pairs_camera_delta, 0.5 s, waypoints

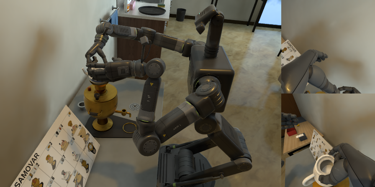R -207 -125 1026, 33 95 -1, -84 28 -47, 44, tips 16 7 125, 15 88 126, 7 45 63, -10 43 56, -22 42 51. L -153 -122 829, -66 -27 70, 74 -36 56, 96, tips 15 12 123, 21 -106 124, 4 -106 125, -13 -107 122, -28 -104 102. Base. Camera 921, 6 -80 -60

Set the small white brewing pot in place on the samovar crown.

R: position x=+0 y=+0 z=+1 rotation rx=+0.0 ry=+0.6 rz=+0.4 grip=+4 thumb thumb_x=+0 thumb_y=-4 thumb_z=+0 index index_x=+0 index_y=+3 index_z=+0 middle middle_x=+0 middle_y=+0 middle_z=+0 ring ring_x=+1 ring_y=-1 ring_z=+1 little little_x=+1 little_y=+0 little_z=+1 | L: position x=+0 y=+0 z=+0 rotation rx=+0.0 ry=-0.2 rz=-0.3 | base forward=+0 left=+0 turn_left=+0.0
